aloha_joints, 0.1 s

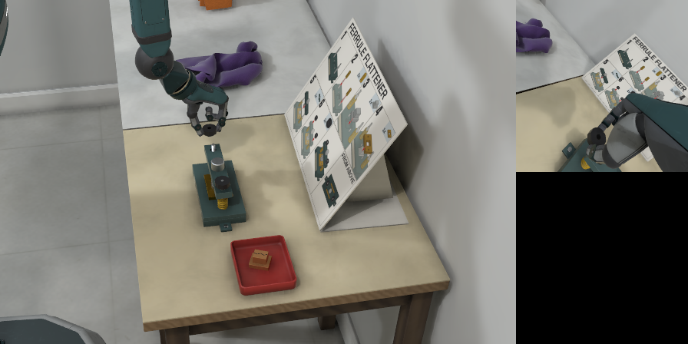R joints -16 68 111 -36 0, 524 151 115, 1 0 -100, 96 28 1, 14, tips 15 26 124, 15 66 125, 6 45 63. Torso joints 899. Base. Camera 470 -1228 1129, 9 77 -64, 99 -10 2
[-0.282, 1.182, 1.940, -0.634, 0.000, 0.15, 0.015, 0.026, 0.124, 0.015, 0.066, 0.125, 0.006, 0.045, 0.063, 0.899, 0.000, 0.000, 0.000]

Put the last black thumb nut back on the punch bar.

[-0.236, 1.148, 1.968, -0.623, 0.000, 0.00, 0.017, 0.043, 0.119, 0.018, 0.049, 0.120, 0.006, 0.045, 0.063, 0.899, 0.000, 0.000, 0.000]
